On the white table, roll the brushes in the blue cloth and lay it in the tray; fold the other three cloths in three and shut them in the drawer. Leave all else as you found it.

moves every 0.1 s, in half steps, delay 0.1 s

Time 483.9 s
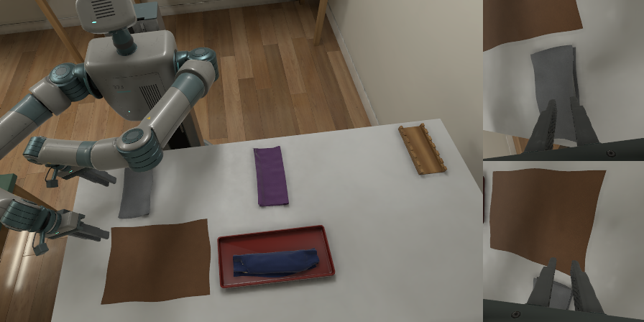C559 R375741324540592505409540490026e276691363 L369741376540591505409541490028e426666364

R547504455498500508500 L548506453498500508500
R559506443499500510503 L561508442499500510504
R565508434499500512500 L569508435499500512500
R570510432498502514504 L572508430498500514503
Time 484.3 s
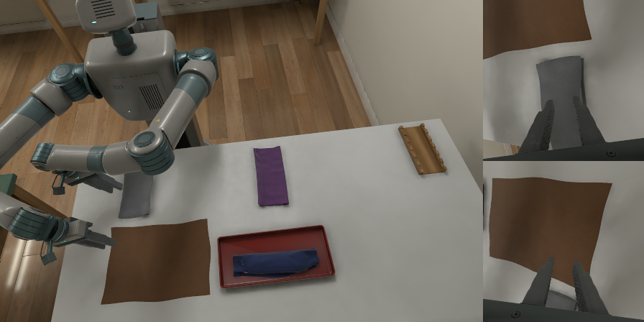C559 R382742317536593505408537490033e283690358 L376742368536593505408537490034e434666362

R575510429496502514500 L575510429498502514500
R576512431496502514503 L577510429496502514503
R577512436496500514500 L578512434496502514500
R575514441496500515503 L578514440496500514503
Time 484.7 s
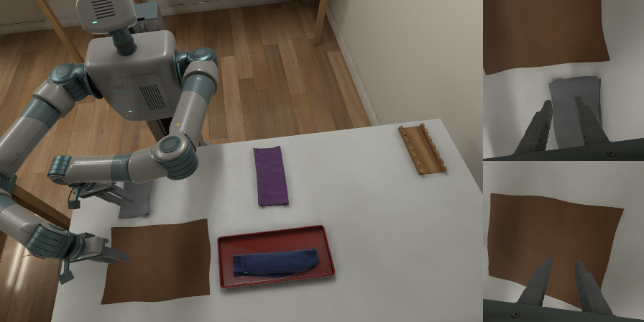C559 R395745304528596504405529490040e305689348 L389744355528596504405528490040e454669359

R580516449496500515500 L580516447498500516500
R585520454495500517503 L585520454497500518503
R590526458495500519500 L592526458497500520500e627526513
R598530460494500521503 L598530460497500520503e631528520
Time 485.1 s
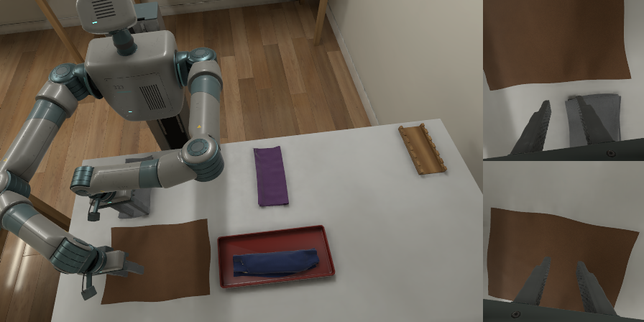C559 R407748296520598504403520490046e325687344 L402748347519598502402519490046e473672360

R601534463494500523500 L601536463496500522500e634536527
R600536466494502523500 L600538465496500522500e631538535
R593536471494502521500 L593538469497500520500e621544536
R581536474495502519503 L581538474497500518503e606540538
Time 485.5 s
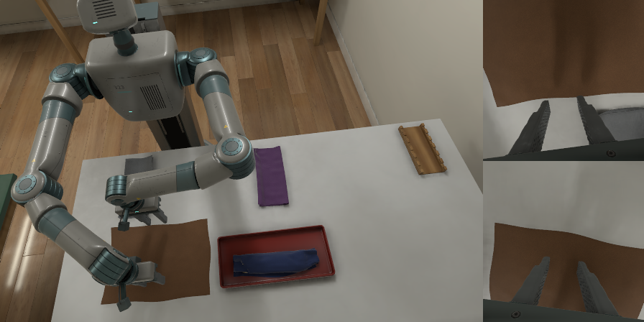C559 R421753291509600502401509490049e346687344 L416753341509600501401509490049e489676363

R563534481496500515500 L563534481498500514500
R544534489 L545534487499500510500
R524528494497500505500 L525528492
R509524496 L509526496
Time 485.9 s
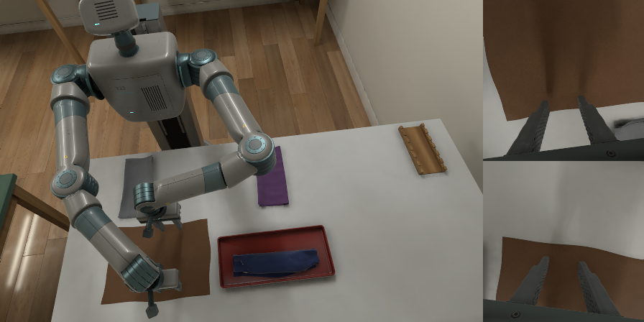C559 R432759287500600501401501490052e373689349 L427760338500600500400500490052e505682369

R500524500 L502524499
R498522501 L500522500
R499520504 L500520500
R499518504 L499518502
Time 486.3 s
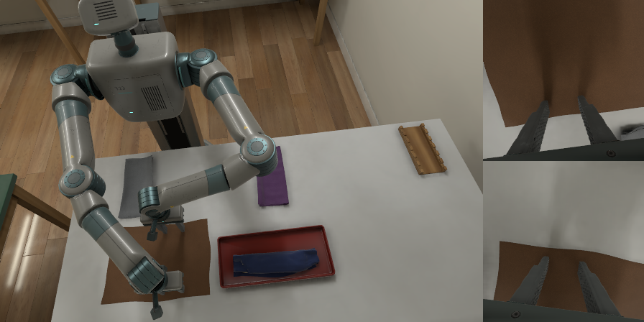C559 R433763287500600500401500490052e375692350 L428764337500600500400500490052e505685369

R499514504 L499514502
R497510503 L498512501
R497506503
hold
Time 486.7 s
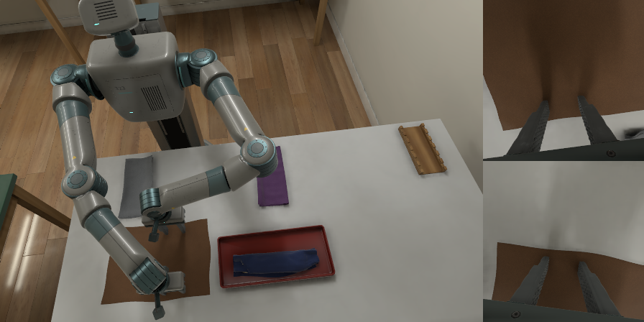C559 R433765287500600500401500490052e376693350 L428765337500600500401500490052e505686369

hold
R495502503500500500495 L496504501500500500495
R493502502500500500490 L494502500500500500490
R489502501 L492502500
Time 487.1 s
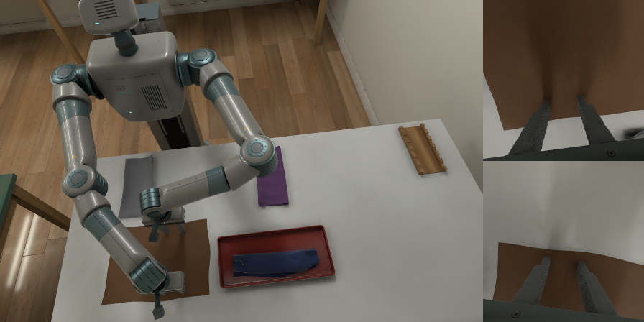C559 R433765287500600500401500490042e376693350 L427765337500600500401500490042e505686369

R487502503500500500496 L492502500500500500497
R487502503 L490502499
R489502503500500500496 L489502501498500499495
R489502503 L489502501
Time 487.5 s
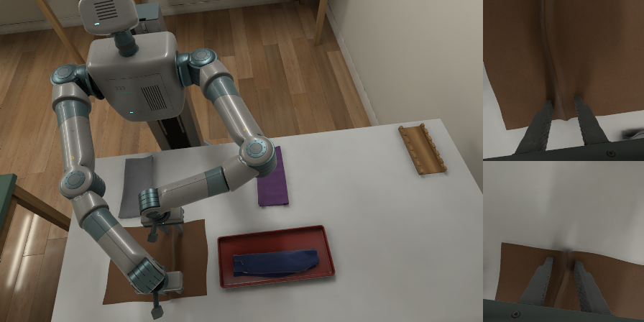C559 R432765286500600500401500490034e374693349 L427765337500600500401500490034e504686368

R487502503502500501495 L491502502500500500496
R487502503 L489502501
R487502503500500500496 L489502501500500500495
R489502503 L489502501
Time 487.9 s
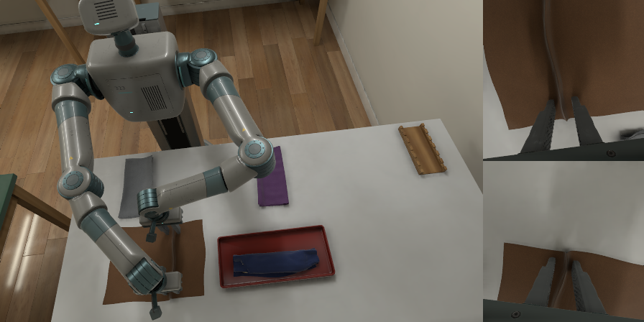C559 R431765286500600500401500490026e373693349 L425765337500600500401500490025e503686368

R487502501500500500495 L489502501500500500496
R487502501
R489502501502500501496 L491502502500500500496
R489502503 L491502502
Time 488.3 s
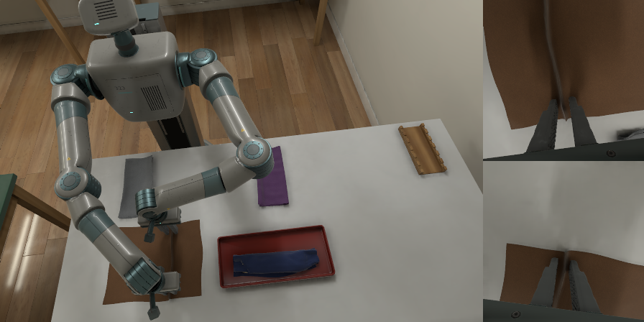C559 R430765286500600500401500489017e371693349 L424765337500600500401500490018e502686368

R489502503499500502495 L489502501500500500495
R487502503
R487502503500500500496 L490502499500500500496
R487502503 L490502499
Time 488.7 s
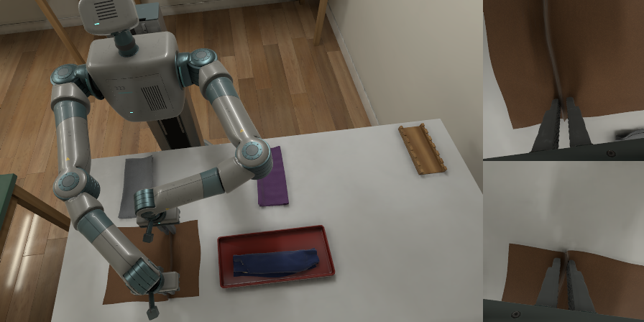C559 R429765286500600500401500489008e370693348 L423765337500600500401500490009e501686367

R489502501500500500497 L490502499500500500497
R489502501 L489502501
R491502502500500500504 L491502502500500500504
R491502502
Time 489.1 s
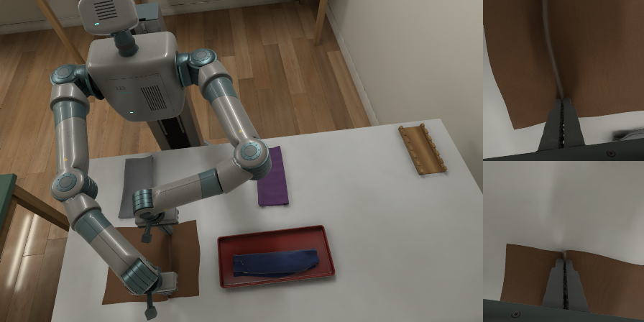C559 R428765286500600500401500489004e368693348 L422765337500600501401500490004e500687367

hold
hold
R495502503500502500495 L496502501498500499495
hold
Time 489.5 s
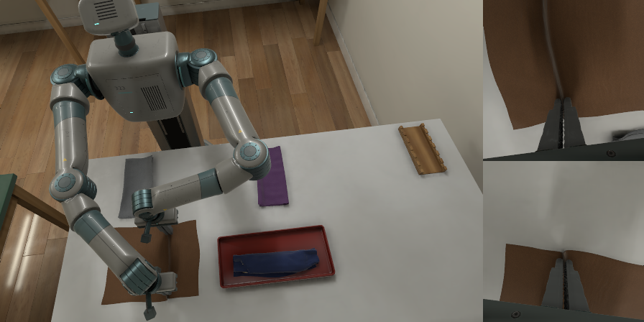C559 R427765286500600500401500489002e368693348 L422765337500600500401500490003e500687367

hold
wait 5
R495494503 L497494503
R493484502 L497484503
R493472502 L495472503
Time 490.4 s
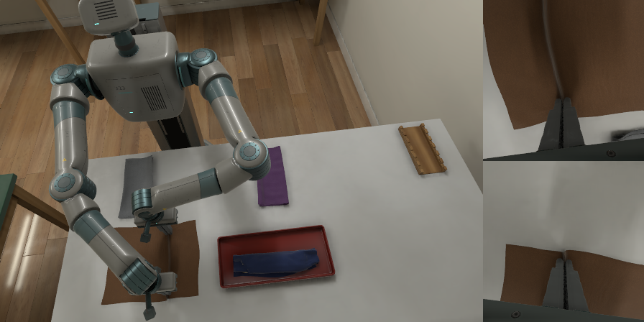C559 R427765286500600500400500490002e367693347 L422765337500600500401500490003e500686367

R495460503 L495460503
R495452505 L495454503
R495450505 L495452503
R493448502 L496450501
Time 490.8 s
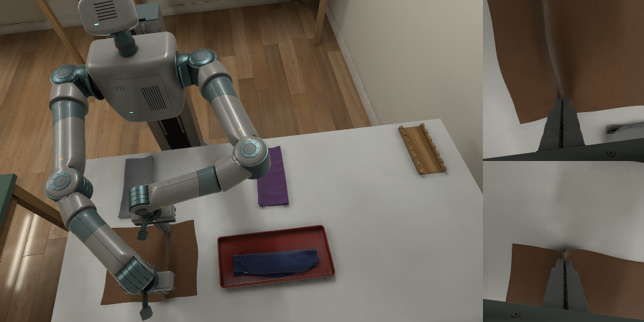C559 R427759286500600500400500490002e366689347 L421759337500600500401500490003e500683367

R493446502 L496446501
R493444502 L495444503502500501500
R493440504 L493440502e492464500
R491436504 L491436502
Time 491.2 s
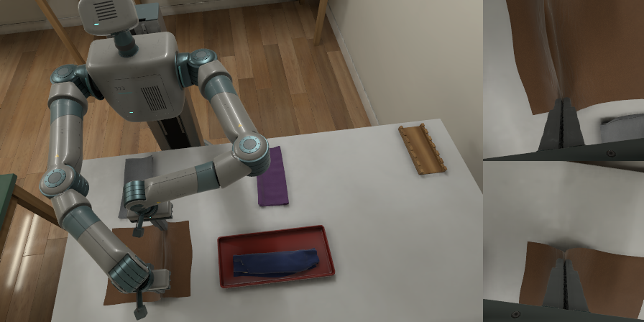C559 R426750286500600500400500490002e365684347 L421750337500600500401500490003e500678367

R489432503 L489432501
R489430503 L489430501
R489428503 L489428501
R489430503 L489430501
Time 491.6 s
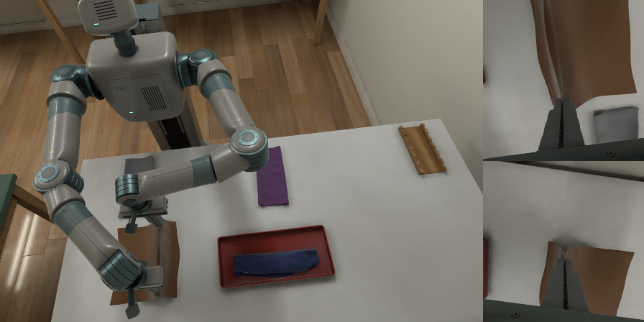C559 R425739286500600500400500490002e365678347 L419739336500600500401500490003e498671367

R491430504 L491432502
R493436504 L493436502
R494438507 L495438505
R496442509 L496442509
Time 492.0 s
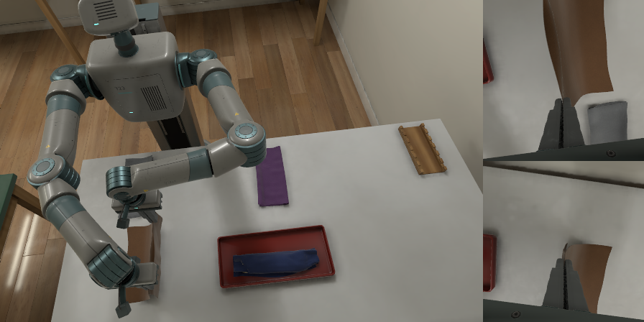C559 R424729286500600500400500490002e365672348 L418729336500600500401500490003e497666368

R495442511 L496444509
R496444514 L496446514
R495448517 L496448515e496468507
R495450519 L495450517
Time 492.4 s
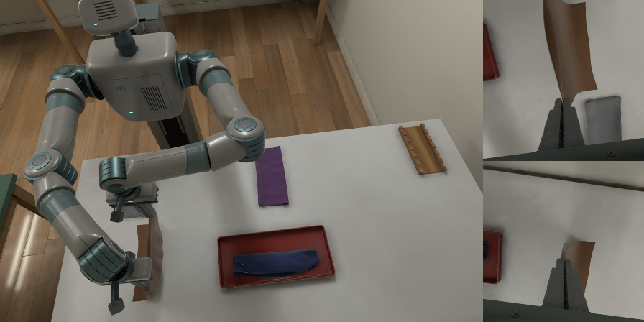C559 R423720287500600500400500490002e365667349 L418720338500600500401500490003e496661369

R494454521 L497452520
R493456525 L496454522
R493456527 L497456526
R493456533 L496458532
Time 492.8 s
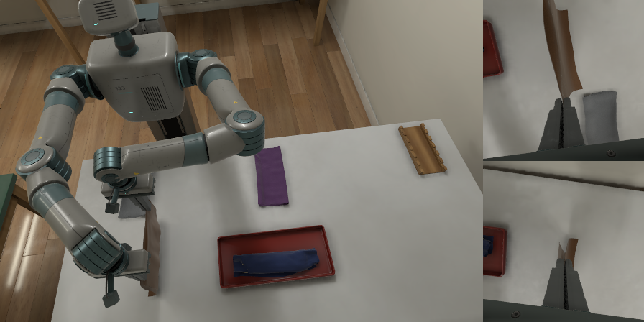C559 R423713290500600500400500490002e362663349 L417713341500600500401500490003e496656370

R494458540 L494458540
R494460548 L494460546
R492464552 L493464550
R492472554 L494470552
